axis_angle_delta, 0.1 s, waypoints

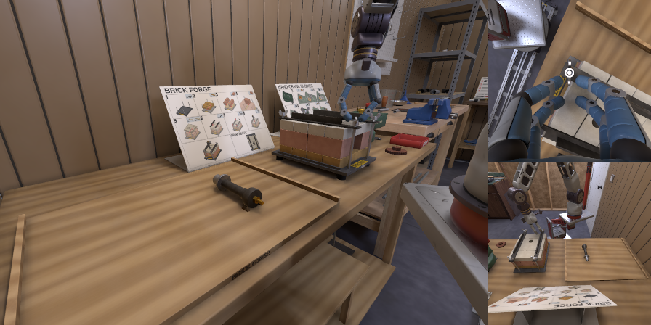R 404 -438 999, 3 21 -98, 100 -4 2, 18, tips 19 -17 147, 18 17 147, -18 17 147, -18 -16 146. Base. Camera 501 288 1096, 30 -89 -34, -95 -32 -1

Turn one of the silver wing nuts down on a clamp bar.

position: 0.2 2.2 1.1; rotation: -0.98 0.10 -0.18 8.4; gripper: 1.8; thumb: 0.0 0.0 0.0; index: 0.0 0.0 0.0; middle: 0.0 -0.1 -0.1; ring: 0.0 0.0 0.0
base: 0.0 0.0 0.0
